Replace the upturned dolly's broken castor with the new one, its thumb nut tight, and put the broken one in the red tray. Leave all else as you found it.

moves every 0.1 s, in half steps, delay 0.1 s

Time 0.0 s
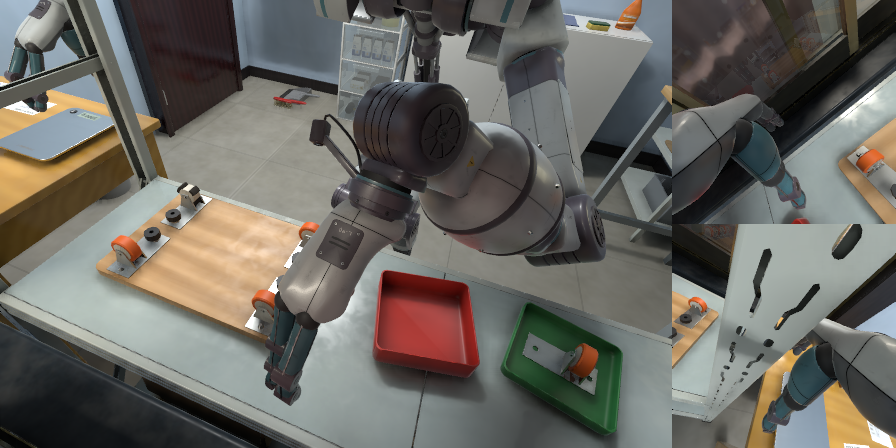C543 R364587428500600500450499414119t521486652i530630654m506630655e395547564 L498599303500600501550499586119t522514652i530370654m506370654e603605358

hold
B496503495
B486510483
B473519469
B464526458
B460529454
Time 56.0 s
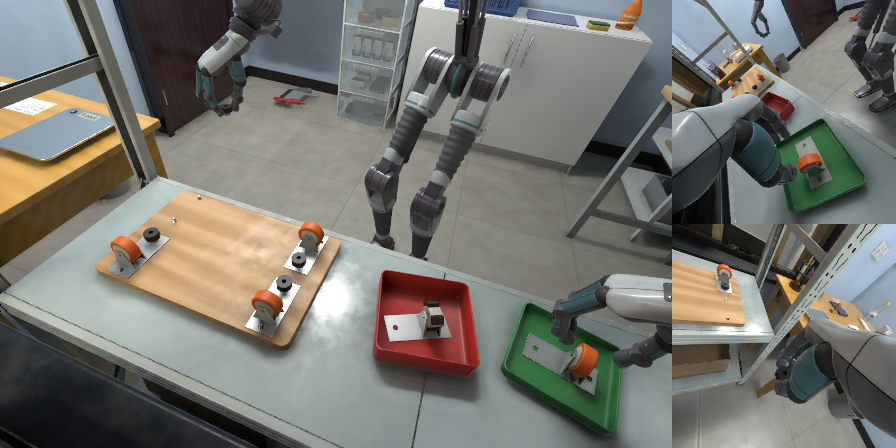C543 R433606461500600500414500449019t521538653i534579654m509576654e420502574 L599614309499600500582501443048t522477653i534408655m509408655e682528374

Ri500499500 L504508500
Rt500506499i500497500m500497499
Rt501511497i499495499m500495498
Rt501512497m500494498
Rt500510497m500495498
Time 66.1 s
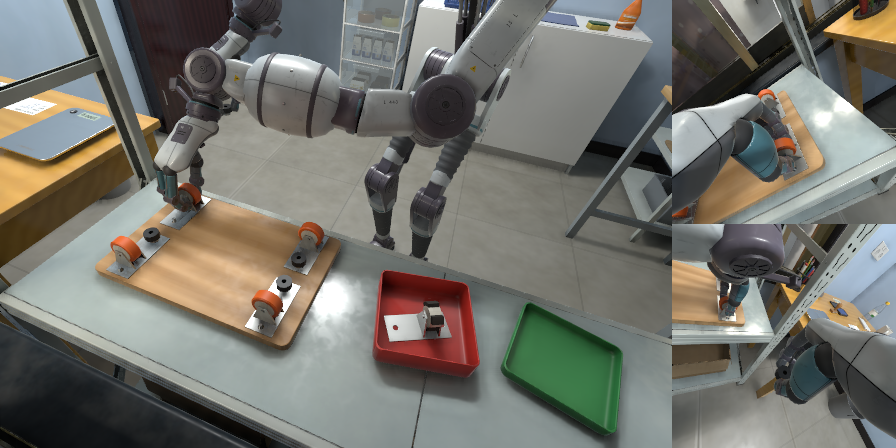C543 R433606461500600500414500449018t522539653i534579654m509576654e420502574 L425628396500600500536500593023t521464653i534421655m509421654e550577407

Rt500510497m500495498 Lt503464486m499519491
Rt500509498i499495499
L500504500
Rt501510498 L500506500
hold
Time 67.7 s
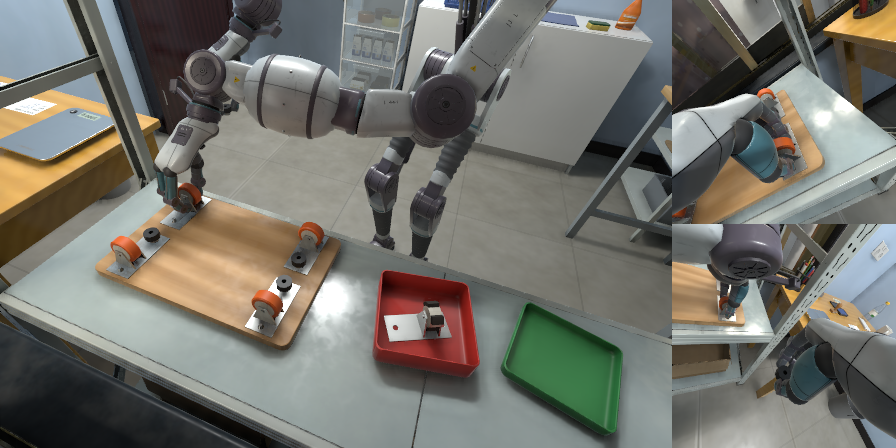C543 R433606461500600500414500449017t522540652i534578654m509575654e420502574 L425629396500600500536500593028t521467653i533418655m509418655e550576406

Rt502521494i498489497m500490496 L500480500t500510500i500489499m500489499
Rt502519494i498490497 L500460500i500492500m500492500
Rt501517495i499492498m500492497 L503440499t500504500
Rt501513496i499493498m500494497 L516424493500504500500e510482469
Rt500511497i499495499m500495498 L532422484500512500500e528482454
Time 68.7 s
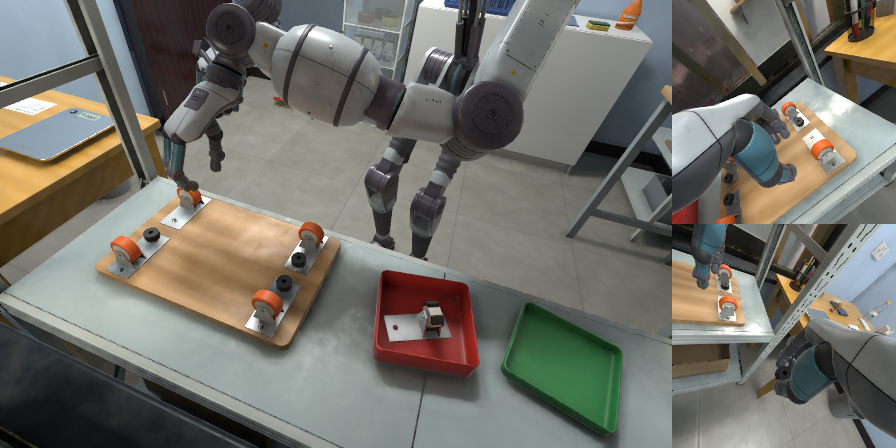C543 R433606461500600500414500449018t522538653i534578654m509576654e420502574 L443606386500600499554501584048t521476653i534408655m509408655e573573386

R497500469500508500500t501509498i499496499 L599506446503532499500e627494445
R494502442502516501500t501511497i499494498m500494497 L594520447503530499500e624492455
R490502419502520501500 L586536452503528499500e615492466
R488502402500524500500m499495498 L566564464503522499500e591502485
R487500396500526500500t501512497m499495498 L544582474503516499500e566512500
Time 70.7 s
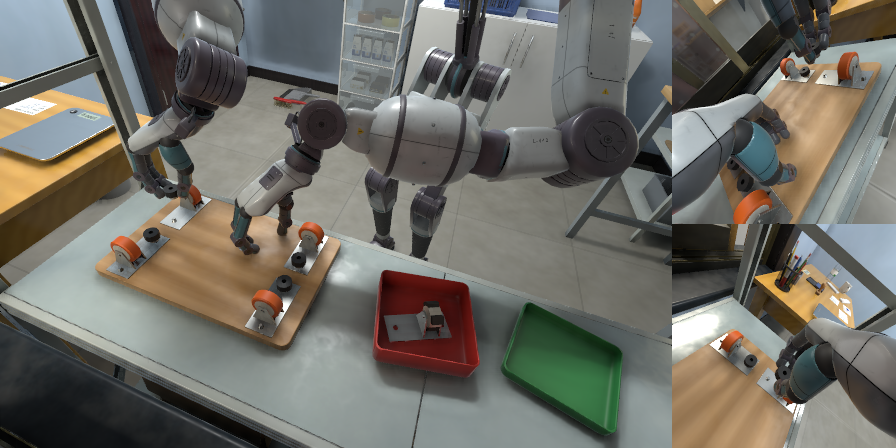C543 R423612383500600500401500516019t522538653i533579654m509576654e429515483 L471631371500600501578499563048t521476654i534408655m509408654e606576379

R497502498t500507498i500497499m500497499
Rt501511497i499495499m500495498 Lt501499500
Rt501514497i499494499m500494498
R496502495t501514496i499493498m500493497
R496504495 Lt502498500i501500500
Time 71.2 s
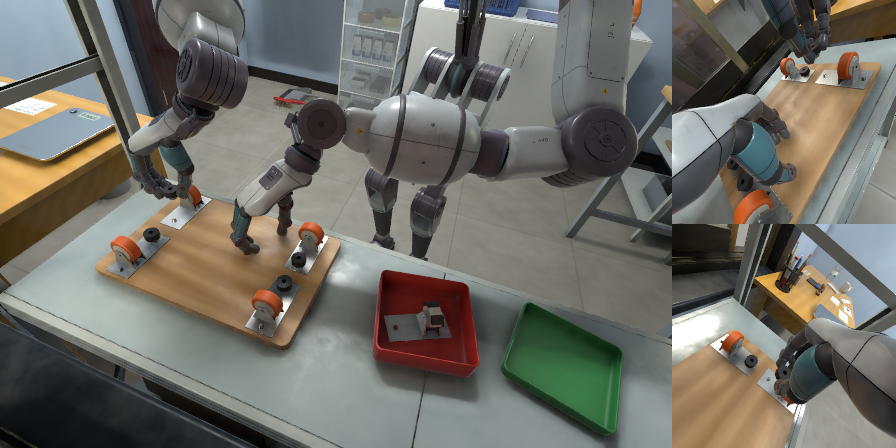C543 R423612383500600500401500516018t522539653i533579655m509576654e429515483 L471631371500600501578499563048t521477654i533408655m509408654e606576379

Rt500510497i499494498m500495498
Rt500508498i499496499m500496499
Rt500508498 Lt502498500
hold
R491504500t500507498
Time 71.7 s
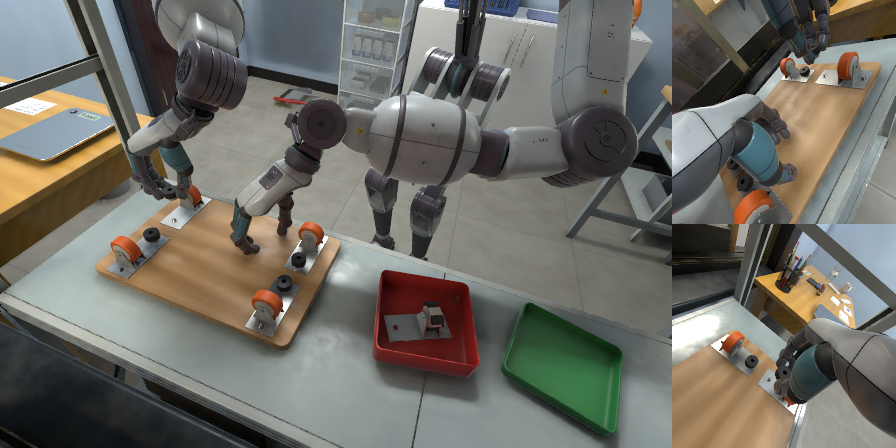C543 R423612383500600500401500516018t522539653i534579654m509576654e429515483 L471631371500600501578499563048t521477653i534408655m509408654e606576379

R478510502500496500500t500506499i499496499m500497499
R475516504500486500500 Lt502498500
R480522503500476500500t500506499i499497499 Li499501500
R490526501500468500500t500505499e487496523
R496528500500464500500t500504499i499498500m500498499
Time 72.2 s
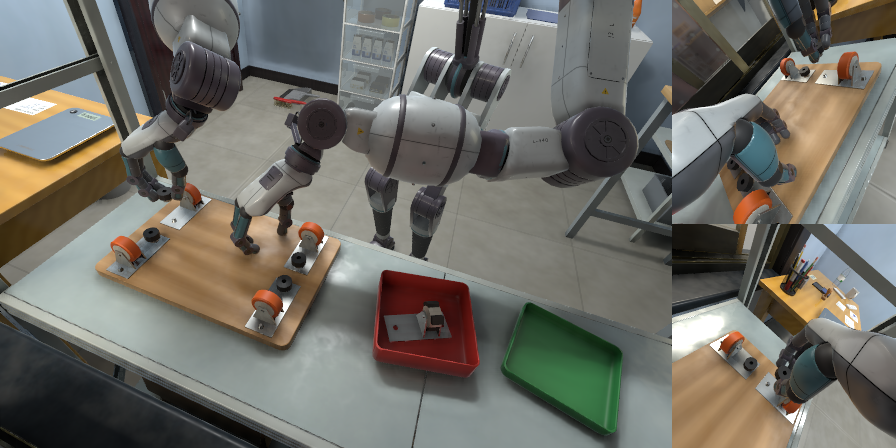C543 R419615383500600500400500504019t522538653i533579654m509576654e427515487 L471631371500600501578499563049t521477653i534408655m509408654e607576379

R497526496498464499500t500503499
R497524496498464499500i500499500m500499499
R497524498498462499500t499502499 Lt503497500
R498526499498462499500e488498525
R498528499498464499500t500505499i499497499m500498499e490496522
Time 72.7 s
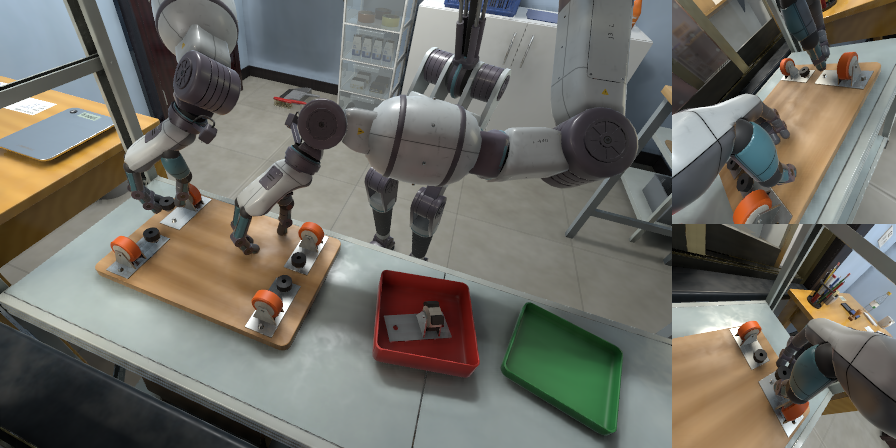C543 R419621383500600500404500471020t521537653i534579655m509576654e424516493 L471631372500600501578500562048t521477653i534408655m509408654e607577379

R499526497498466499500t501509498i499496499m500496499
R497522498500472500500t501514496i499493498m500494498
R497522498501482498500
R497518498499492497500t501512497
R499514497t501510497i499494498
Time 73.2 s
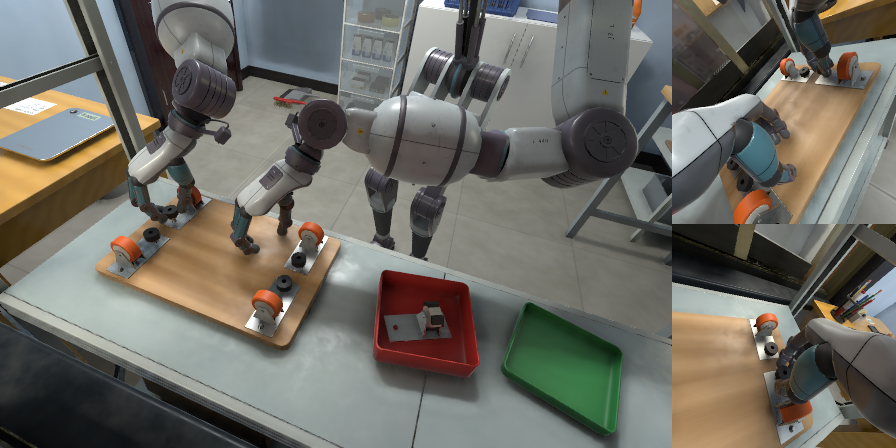C543 R419627384500600501414500449018t522539653i534579654m509576654e423516496 L471631372500600501578500562049t521477653i534408655m509408654e607577379

R498508499500506500500 Lm500499501
R497504496500520500500t501510498i499496499m500496499
R499504497500532500500 Lt504496501
R499504497500536500500e514508471
R499506497502552501500t501509498
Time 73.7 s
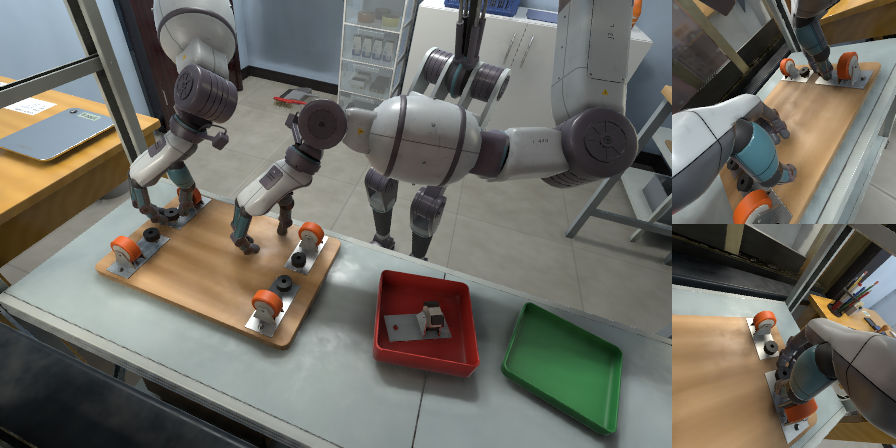C543 R419627384500600499407500463018t521538653i534578654m509576654e425519493 L471631372500600500578500562048t521476653i533408655m509408655e607576379

R497506496503576499500t501506498i499497499m500497499e532526438 Lm500499500
R499506497503596499500t500505498i499499499m500499499 Li500499500
R499506497503602499500t500504499i499499500e552540419
R498506499504604500500t501505499 Lt503497500
R498506499504602500500t501510498i499496499m500497499e563540421
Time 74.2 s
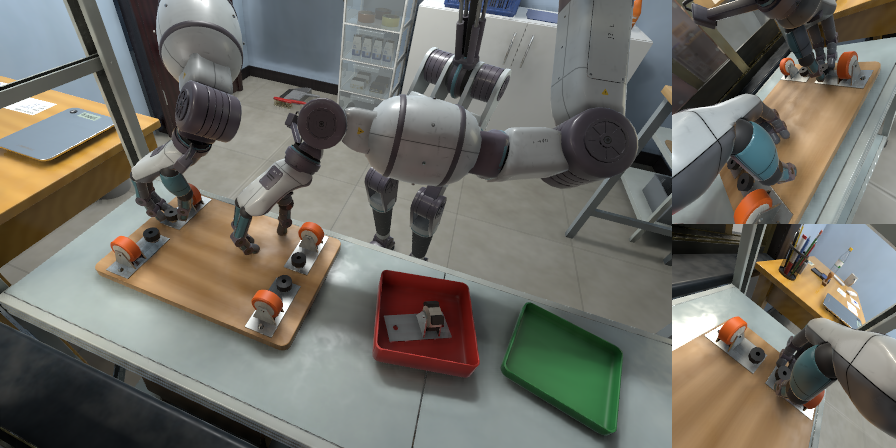C543 R419627383501600499407501536020t521537653i533579654m509576654e435528476 L471631371501600501578499562048t522476654i533408654m509407654e606576379

R500506500504582500500t503516495i499493498m500494498 Lt503497499
R498502499504546500500t503516496 Lt503498499i501499500
R497500501504518500500t503514496 Lm500500501
R496496500t502513497m500496499 L502524501t503497500m500500501
Rt502512497i499494498m500497499
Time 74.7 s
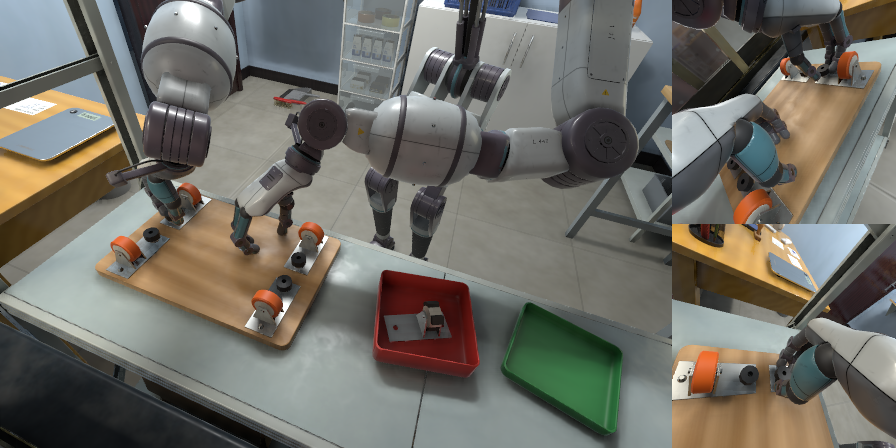C543 R419627383500600500434500575018t521538653i533579654m509574654e443532468 L471631371500600500578500562048t522477653i534409654m509408654e607577379

R496496500500500500500t501511497m500498499
Rt501509498i500496499m500499500
Rt501508498i500497499
Rt501507498m499500500 Li500499501
Rt501504500i499499500m500500499
R497496498t500501500i499500500 Lt502496501i499499501
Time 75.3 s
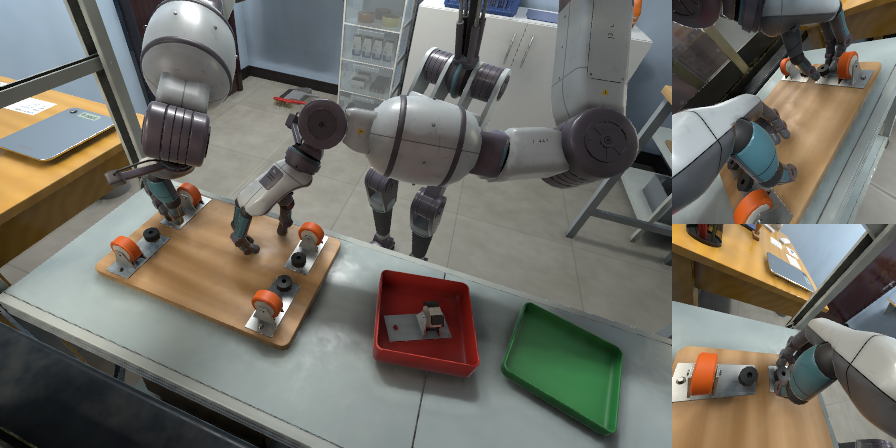C543 R419627383500600500435500576020t521536653i533579654m509575654e442532468 L471631371500600500578500562048t522477653i534408655m509408655e607577379

Rt500500499m501500500
R498500499500498500500t500500499i500501499m500501500
R497502498500474500500i500501500 Lm500499500
R497502498500430500500t500499500i500502500m500502500e456468546 Li500499500
R495502497498414499500t500496500i500505500m500506500
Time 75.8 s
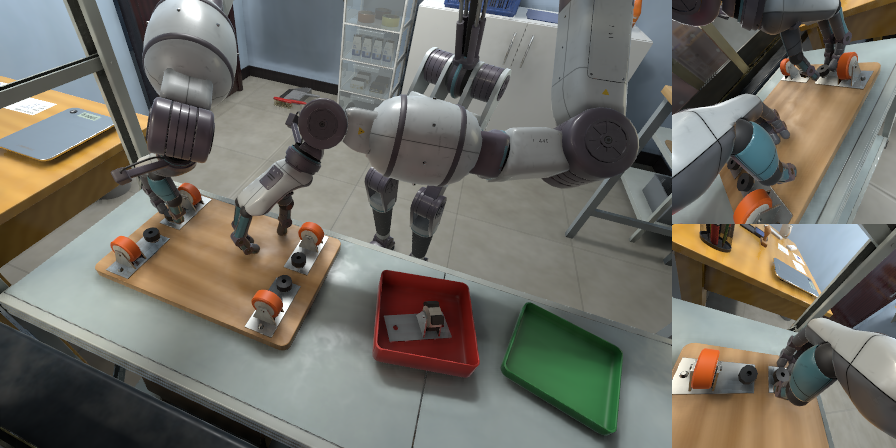C543 R419626383500600500419500559023t521534653i533581654m509576654e438529472 L471631372500600501578500562048t521476654i533408655m509408655e607577379

R494502499498430499500t500491500i501508500m500513500 Li500498500
R489504499498450499500t500490500i501508501m500513501 Li500499499
R489504496498458499500t500495500m500508501e477480533 Li500499499m500500499
R490504497498468499500t500499500i500501500e483482522
Rt500502500 Lt503498499i500501500
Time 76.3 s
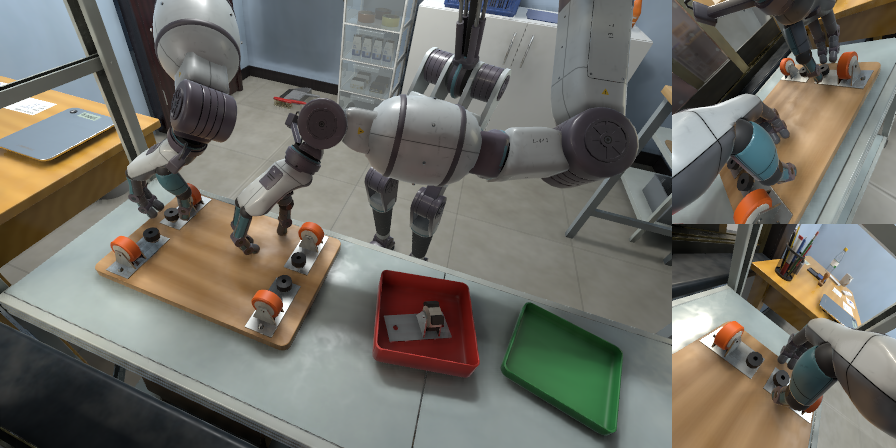C543 R417626383500600500401500516044t521525653i534589655m509590655e431523482 L471631371501600501578499562048t522476654i533407654m509407654e606576379

R498506499500496500500
Rt500501500 Lm500500501
hold
R490504490 Lt501493500i500502500m500502500
R475504475 Lt501487499i500505500m500505499
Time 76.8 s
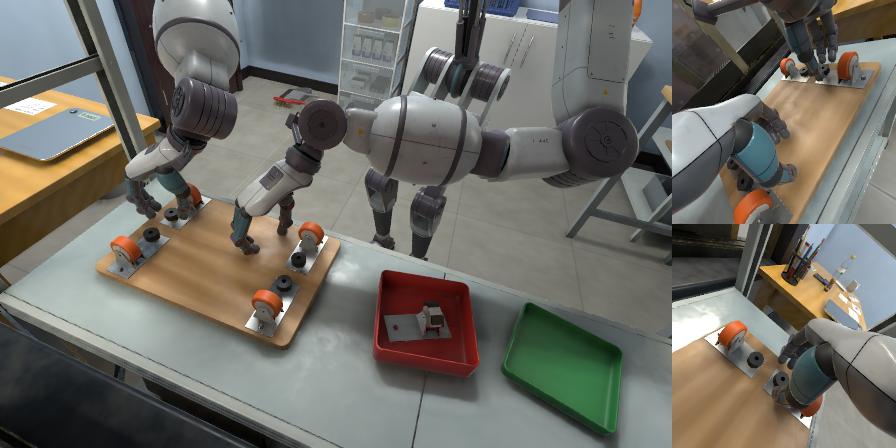C543 R416626383500600500401500514043t521526653i534589654m509590655e431523482 L471631371500600500578500562049t521476653i534408654m509408654e607576379

R460506473 Lt501481497i499508499m500508498
R451506486 Lt501485498m500506499
R451506509t501505500 Lt501492499i500503500m500501500
R461504533e480490532 Lt500502501i500500501m500497501
R484504546t497506499e476488539 Lt500505501i500498501m500496501
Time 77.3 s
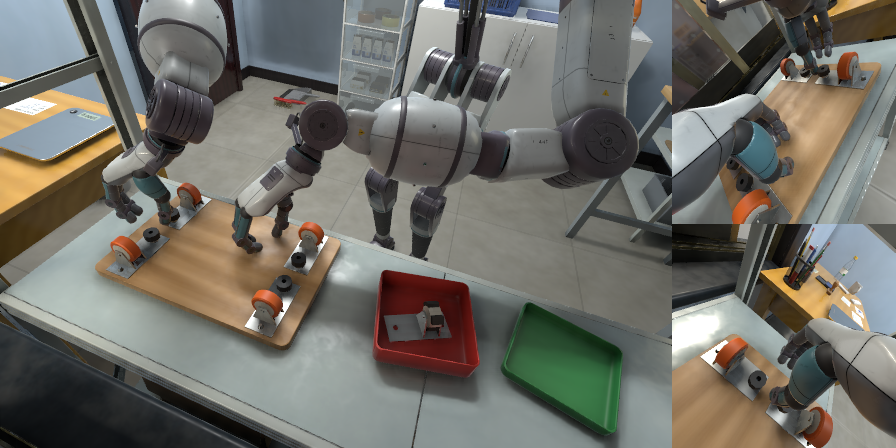C543 R406626381500600500401500514042t527526654i534589654m509590655e431523482 L471631371499600500578500563031t522465651i533414654m509413653e607577379

R510504547t493503499e478490540 Lt500506501i500497500
R532506534t492499500 Lt500507501i500496500m500498500
R544506511t494495501 Lt500508502m500498501
R545506486t496493501 Li501496501
R537504463t499491501 Lt500509502m500498501
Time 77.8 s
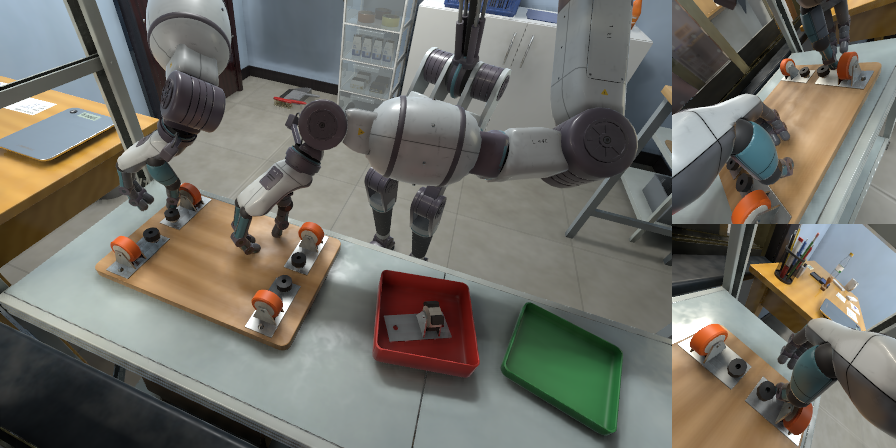C543 R413626388499600500401500514036t517533652i534589654m509590655e428523487 L470631371499600500578501563033t521465651i533412654m509411654e607577379

R515504453t502491501e521504459
R491504451t507494501e522502460 Li500497501
R468504464t509499501e515502477 Lt500510502
R453504485t508503500e504500493
R455506511t505506500e492498514 Lm500498500
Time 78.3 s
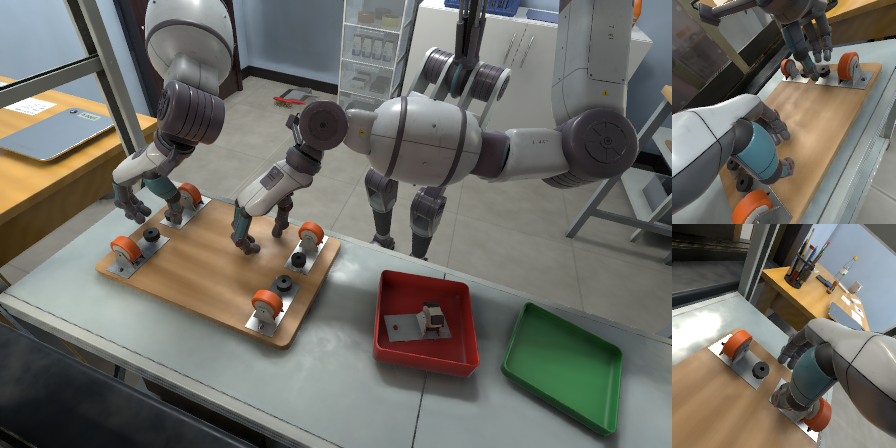C543 R410626379500600500401500514048t522521654i534589654m509590655e432524480 L471631371499600500578501563035t522466651i533412654m509410654e607577379

R465504533t502506499e482494531
R483502543t498507499
R509504546t493506499
R532506534t491501500
R547508515501498498500t491496501
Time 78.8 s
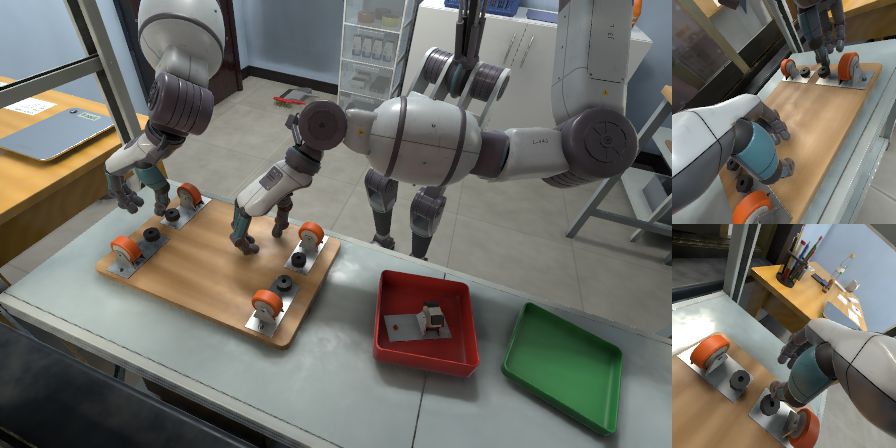C543 R408626388499600500401499515033t525535652i534589654m509590655e428522488 L470631371499600500578501563036t522467651i533412654m509409654e607577380

R548508488t493492501
R538506464t497489502e517504466
R516506451t501489502e523502455
R489504450t507492502
R469504465t509498501
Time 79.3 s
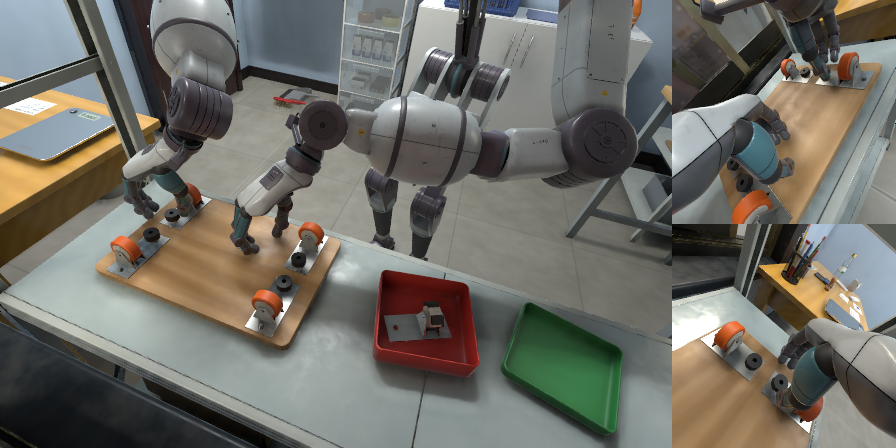C543 R414627381500600500401500514048t515520654i534589654m509590655e431524481 L471631371499600500578501563036t522466651i533411654m509409654e607577380

R455504486t508503500
R455504511t505506500
R464504532t502506499
R484502544t499508499e476488539
R509504546t493507499e477488537
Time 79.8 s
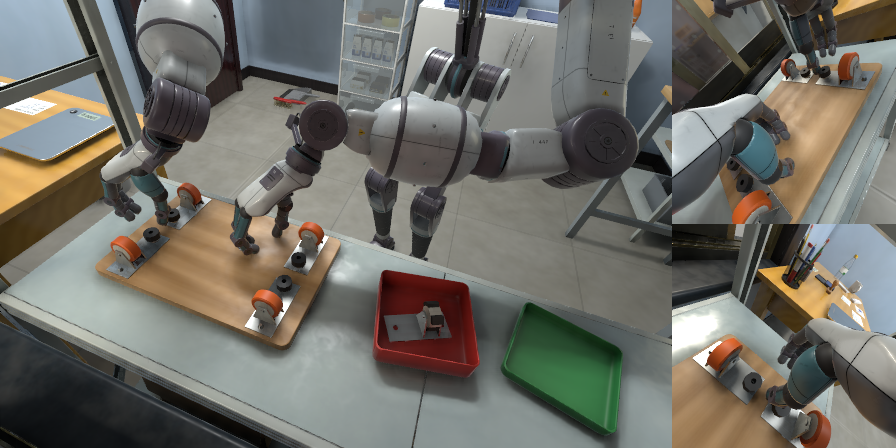C543 R406627384500600500401500515043t532526653i534589654m509590655e430523484 L470631371499600500578501563036t522467652i533412654m509409654e607577379

R531504535t490503500e484492528
R547508515t489497500e497500510
R548506488t491491501e508504486
R541508463t495487502e519508467
R525506459t500486502
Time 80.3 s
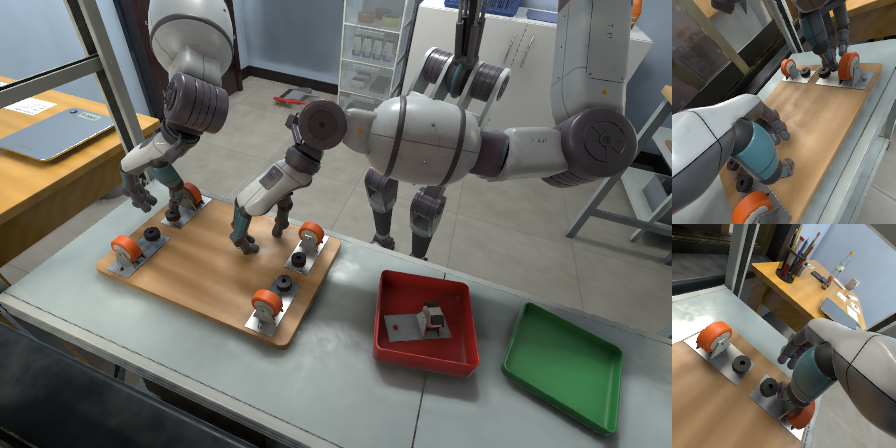C543 R414627387500600500401500514036t512533651i534589654m509590655e429523486 L470631371499600500578501563036t521466651i533412654m509409654e607577380

R511502472t507489502
Rt509496501
Rt506501500
Rt503504500
hold
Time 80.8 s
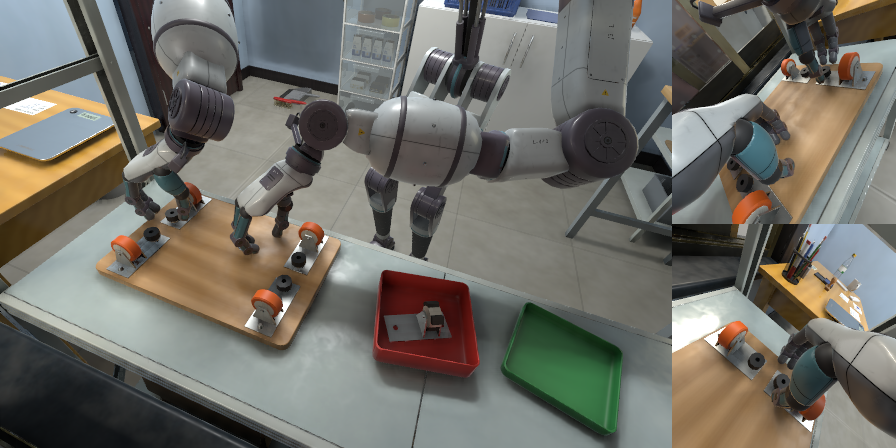C543 R416627383500600500401500514045t521523653i534589654m509590655e431524483 L470631371499600500578501563036t522467652i533412654m509409654e607577380

hold
R501504498t500503500
Rt500503500
Rt500503500
hold
Rt500503499
R495504497
R487504486
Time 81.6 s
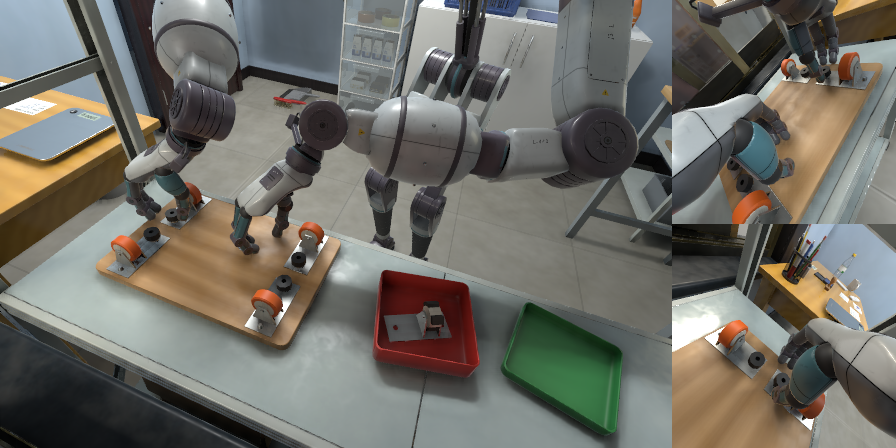C543 R416627383500600500401500514042t521526653i534589654m509590655e431524482 L470631371499600500578501563036t522467652i533412654m509409654e607577380

R475502475
R463502479t502505500
R454502492
R456504517t501508499e488492516
R465504533
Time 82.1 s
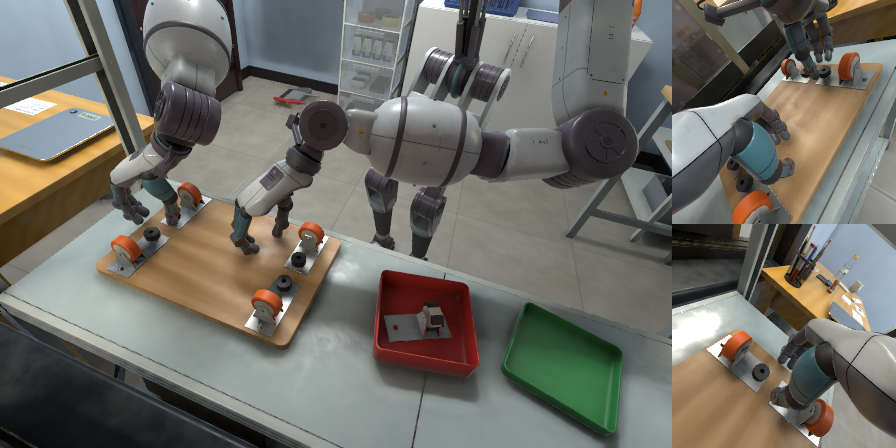C543 R409627380500600500401500514044t524525654i534589654m509590655e431524481 L470631371499600500578501562036t522467652i533412654m509409654e607577380

R487502543t495506499
R511504543t493501500
R530504528t493498500
R541506514t496495501
R543504489t498494501e505498487
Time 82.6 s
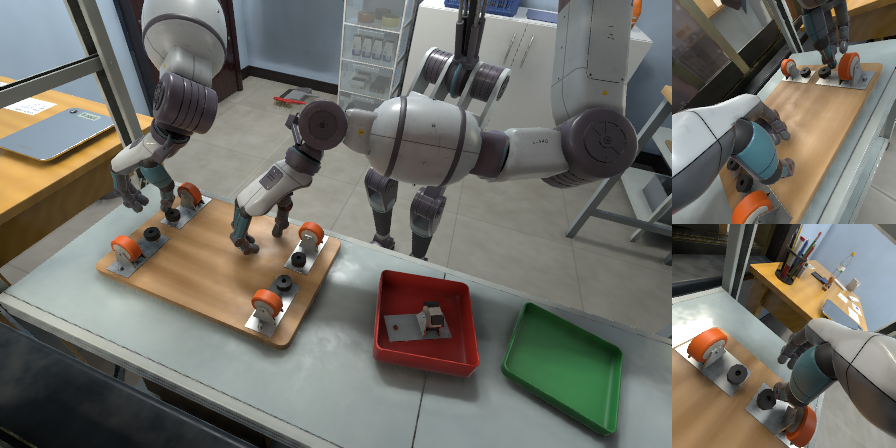C543 R410627389500600500401500514035t519534652i534589654m509590655e427523489 L470631371499600500578501563036t522467652i533412654m509409654e607577380

R534504471t500493501e515500469
R517502457t502494501
R500502452t505495501
R477504460t506498500
R462504474t506502500
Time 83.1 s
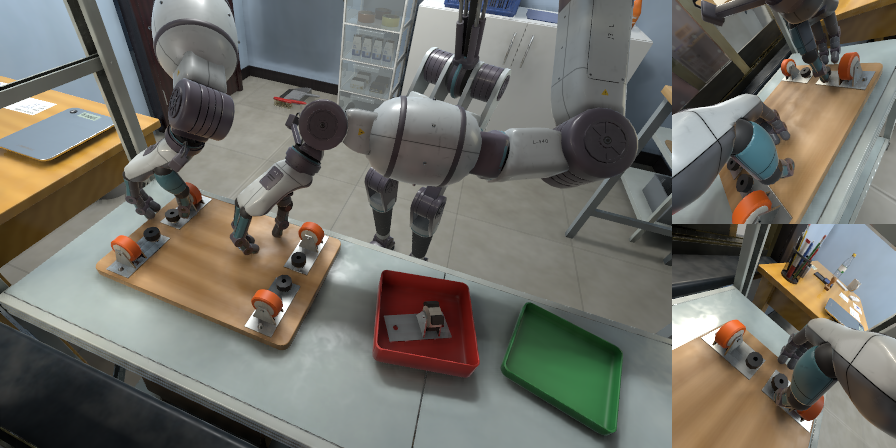C543 R415627382500600500401500514046t518522654i534589654m509590655e432524481 L470631371499600500578501563036t522467652i533412654m509409654e607577380

R454504497t504505500
R457504511500498500500t501503500i500499500m500498500e490494513
R469506503499490502500t499509499i500498500m500497499e491492511
R488508484499480502500t497523495i499491498m499491497
R514508476500476500500t499537489i498483496m499484494
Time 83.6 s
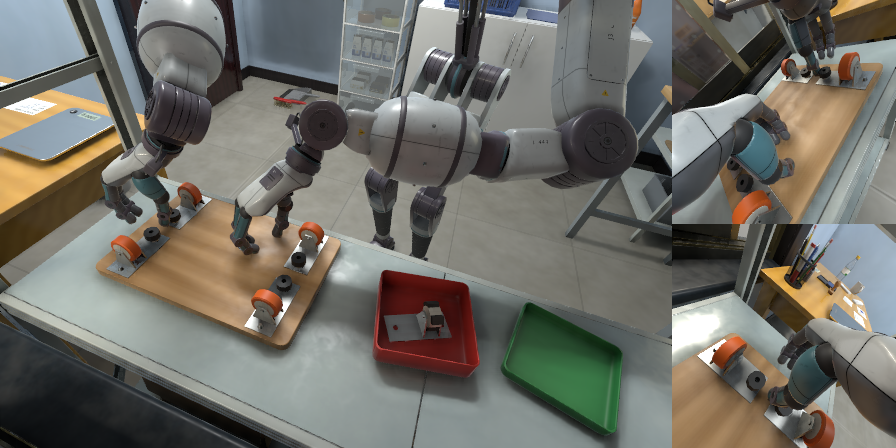C543 R406628380500600500400500510040t525526653i534587654m509587654e431524481 L470631371499600500578501563036t522467652i533412654m509409654e607577379

R531504474500474500500t502536488i498482495m499483494
R542502482498474499500t498485504i501508502m500507503
R541502496498474499500e489488515
R537502512498476499500e484484525
R528502523500476500500
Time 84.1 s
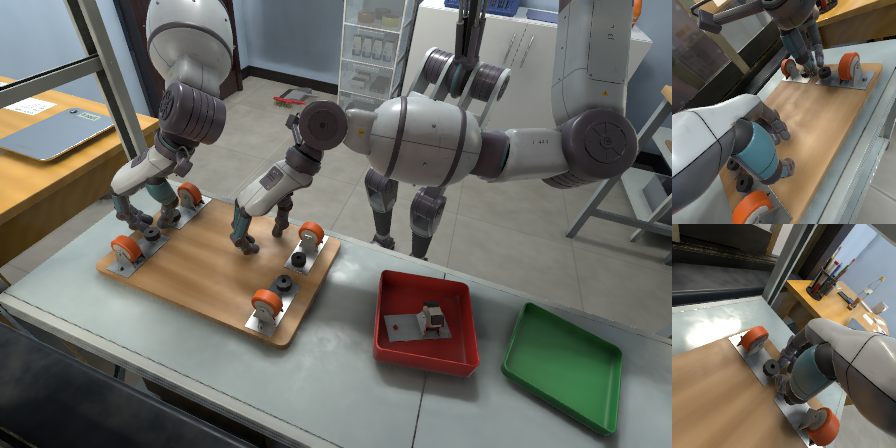C543 R415628377500600500401500486031t522534653i533585654m509585654e430522484 L470631371499600500578501563036t522467652i533412654m509409654e607577380

R519502531500476500500
R512502532499476497500
R503502523501484498500
hold
hold
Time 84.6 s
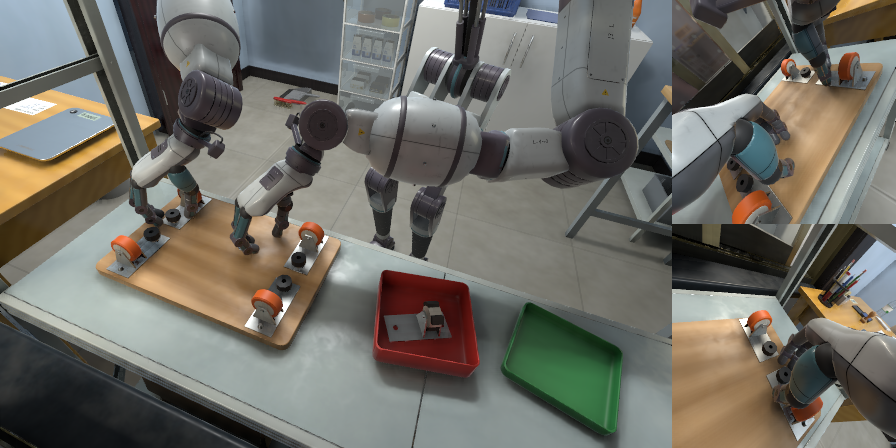C543 R419628384499600500405500469038t521528653i534587655m509587654e425520492 L470631371499600500578501563036t522467652i533412654m509409654e607577380

hold
hold
Rt500503500i500498500m500499500
Rt500506499m500498499
Rt501520495i499491498m500491497
Rt500502500i500498500m500498500
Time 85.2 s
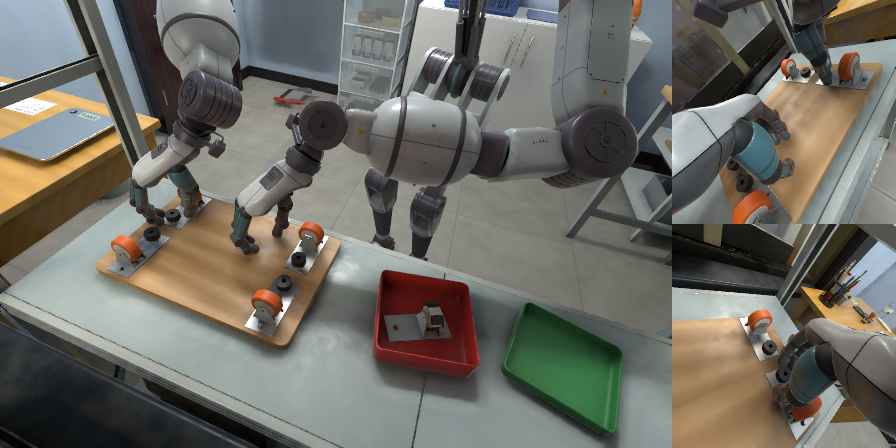C543 R419628383500600500405500469032t522532653i534586655m509585654e425520492 L470631371499600500578501563036t522467652i533412654m509409654e607577380

Rt500500501i500497500m500497501
Rt500493502i501503501m500499502
R498504499500498500500m500497501
R500504500500502500500m500496500
R500502500500522500500t500508498i499496499m500497498
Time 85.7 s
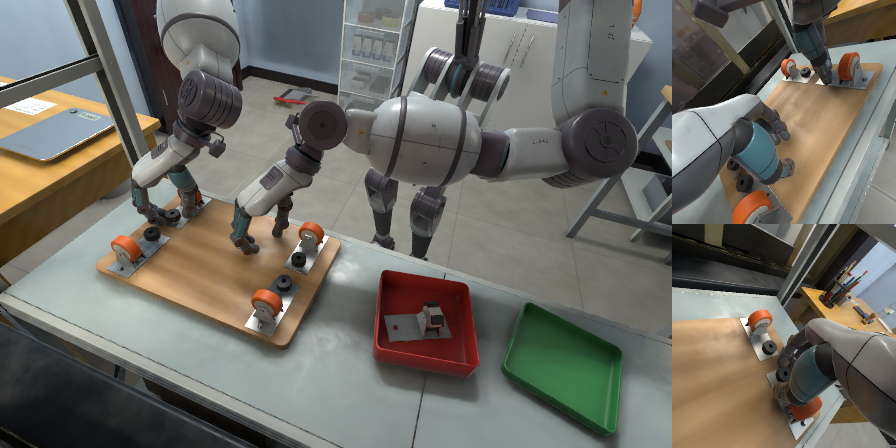C543 R419628384500600500405500469029t521532653i534584655m509579655e425520492 L470631371499600500578501563036t522467652i533412654m509409654e607577380

R498502499500546500500t502527492i498487497m500490495e518512464
R499504497500568500500t504541484i497480494m499483492
R499502497502580501500t505541482i498480493m499481492e538528436
R499502497503586499500t506540482i498480493
R497502498503586499500i497479493m499482492e549532433
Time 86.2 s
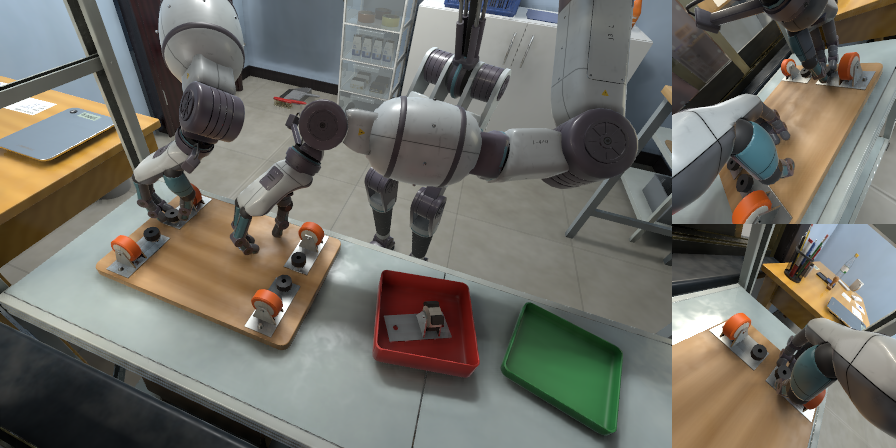C543 R420628384500600499404501527016t521541652i534579654m509576653e433527480 L470631371499600500578501563036t522467652i533412654m509409654e607577379

R497504498503578499500t506540481m499481491
R498504499503562502500i497480493
R499504502503536502500t506539482i498481493m499483492
R497504501t506536484i498482494m498484493
Rt505534485i497483494m498485493
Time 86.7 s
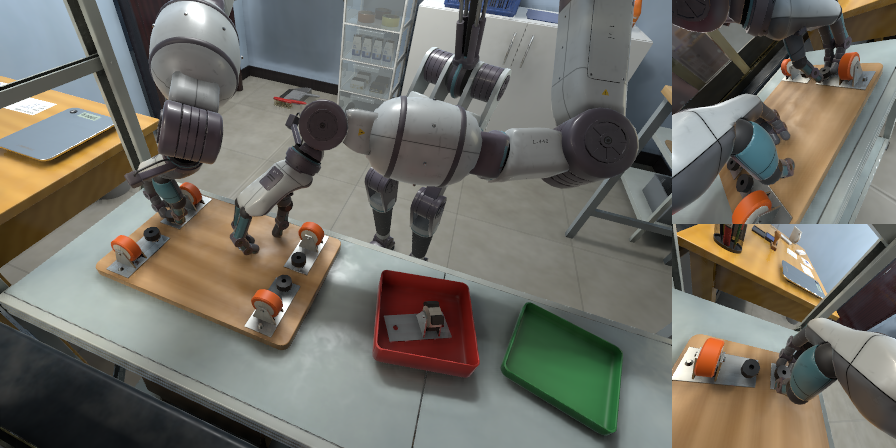C543 R420628383500600500425500566016t521540652i534579654m509576653e440532471 L470631371499600500578501563036t522467652i533412654m509409654e607577380

Rt505532487i497484495m499486494
Rt503524491i498488496m500490495
Rt501509498i500496499m500496499
Rt499500500i501500500m499500500
Ri500501500m500501500
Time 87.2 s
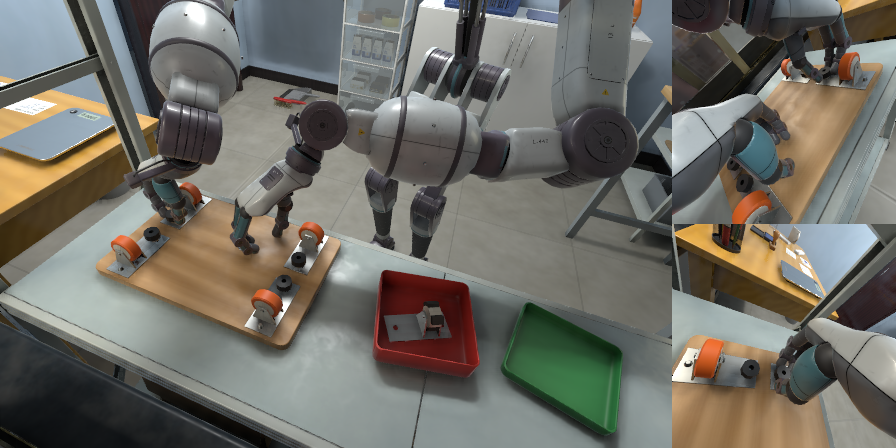C543 R419628383500600500425500566020t522538653i534580654m509576653e440532471 L470631371499600500578501563036t522467652i533412654m509409654e607577380

R497504501501498498500t500501499i500501500m500501500
R498504499501488498500t500501499i500501500m500502500
R497504496500476500500t500499499i500503500m500503500
R497502496500452500500t500494500i500506500m500506500e471476532
R497500496498428499500t499493501i499506500m500506501
R498500499498416499500t500495501i499503500e451460562
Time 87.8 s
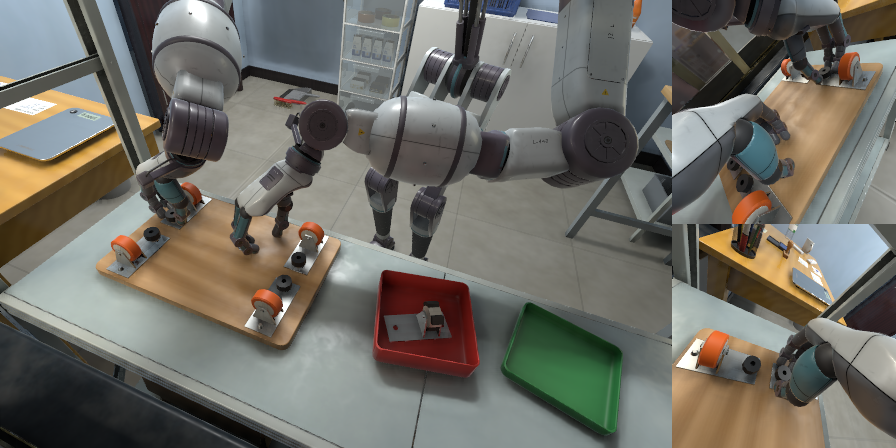C543 R419628383500600501411500545028t522534652i534585654m509581653e435528477 L470631371499600500578501563036t522467652i533412654m509409654e607577379

R498502499498414499500i500500501
R499502497498414499500t500500501i500498500m500501500e456464567
R501504498498418499500t500501500i500498500
R501502498498446499500
hold
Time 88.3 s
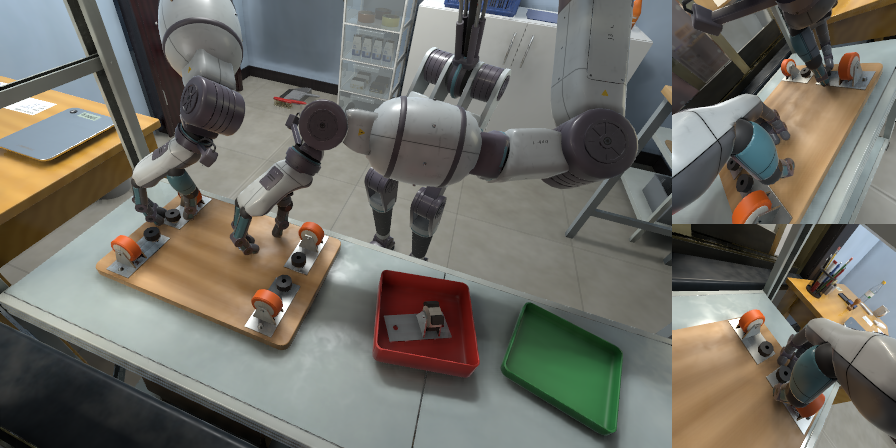C543 R419629383499600501404499473033t521531653i534585654m509584654e426521491 L470631371499600500578501563036t522467652i533412654m509409654e607577379

hold
hold
hold
R497502501t500501500i500499500m500499500
Rt500504500i500496500m500496500
